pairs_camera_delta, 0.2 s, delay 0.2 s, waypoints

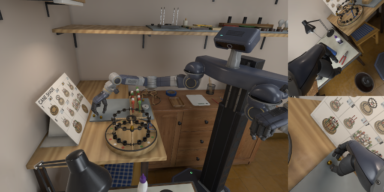R -281 104 1086, -3 90 44, -89 17 -42, 24, tips 15 27 124, 24 66 125, 6 67 125, -10 40 66, -21 39 60. L 434 155 637, -3 89 45, 100 6 -4, 7, tips 15 -31 125, 15 -62 125, 6 -44 74, -10 -41 66, -21 -39 59. Base. Camera 639, 3 -90 -44

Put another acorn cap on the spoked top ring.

R: position x=-1 y=+16 z=+9 rotation rx=+0.3 ry=-0.3 rz=-0.3 grip=-1 thumb thumb_x=+0 thumb_y=+0 thumb_z=+0 index index_x=+0 index_y=-1 index_z=+0 middle middle_x=+0 middle_y=+0 middle_z=+0 ring ring_x=+0 ring_y=+0 ring_z=+0 little little_x=+0 little_y=+0 little_z=+0 | L: position x=+0 y=+0 z=+0 rotation rx=+0.4 ry=-0.5 rz=-0.1 grip=+1 thumb thumb_x=+0 thumb_y=+0 thumb_z=+0 index index_x=-1 index_y=+0 index_z=+0 middle middle_x=+0 middle_y=+0 middle_z=+0 ring ring_x=+0 ring_y=+0 ring_z=+0 little little_x=+0 little_y=+0 little_z=+0 | base forward=+0 left=+0 turn_left=+0.0
